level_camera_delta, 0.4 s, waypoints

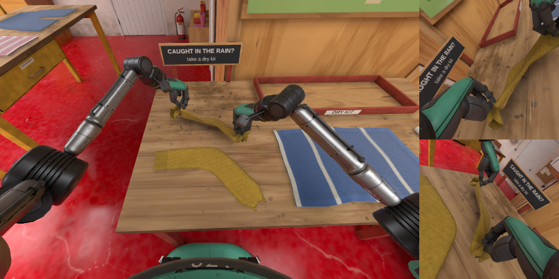R 107 425 375, 0 100 1, -49 0 87, 0, tips 14 40 123, 23 50 125, 6 52 124, -10 43 56, -22 42 51. L -115 423 506, 0 100 0, -73 0 -68, 0, tips 14 -48 121, 24 -55 125, 3 -52 122, -10 -43 56, -22 -42 51. Base. Head 0 46. Camera 1316, 0 78 62, 100 0 0

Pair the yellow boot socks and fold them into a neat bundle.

R514507375492447492500t507539477i495481490m498482489r500500500l500500501 L504507339500482500500t506471482i496519491m502513493r500500500l500500501 B500500500
